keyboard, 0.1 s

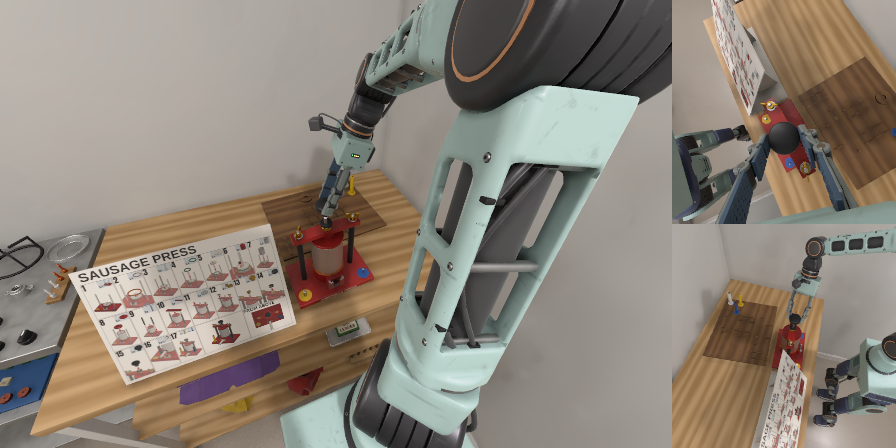R -21 396 488, -34 94 -6, -16 0 99, 49. Base. Camera 709, 0 70 71, 100 0 0

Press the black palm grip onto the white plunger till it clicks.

> f4 x8
